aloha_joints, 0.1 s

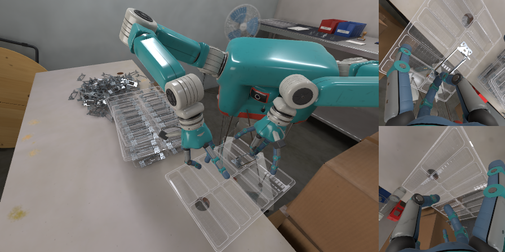R joints 127 79 -114 109 -61 55 86, 509 -253 129, 14 29 -95, -73 67 9, 16, tips 0 -15 122, 95 0 109, 0 14 122, -93 0 111. L joints 117 24 -80 91 -81 70 42, 439 -101 124, 11 -25 -96, 62 -74 26, 0, tips 0 3 123, 76 0 122, 0 -6 123, -76 0 122. Torso joints 182. Camera 832 -255 526, -77 -10 -63, -15 99 3
[2.044, 0.422, -1.402, 1.589, -1.421, 1.219, 0.726, 0.00, 0.000, 0.003, 0.123, 0.076, 0.000, 0.122, 0.000, -0.006, 0.123, -0.076, 0.000, 0.122, 2.218, 1.374, -1.987, 1.899, -1.060, 0.958, 1.502, 0.12, 0.000, -0.015, 0.122, 0.095, 0.000, 0.109, 0.000, 0.014, 0.122, -0.093, 0.000, 0.111, 0.182]

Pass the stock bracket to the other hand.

[2.051, 0.444, -1.395, 1.631, -1.417, 1.226, 0.739, 0.00, 0.000, -0.008, 0.116, 0.076, 0.000, 0.122, 0.000, 0.009, 0.113, -0.076, 0.000, 0.122, 2.229, 1.408, -1.944, 1.950, -1.027, 0.914, 1.508, 0.13, 0.000, -0.017, 0.123, 0.096, 0.000, 0.109, 0.000, 0.016, 0.124, -0.096, 0.000, 0.108, 0.182]
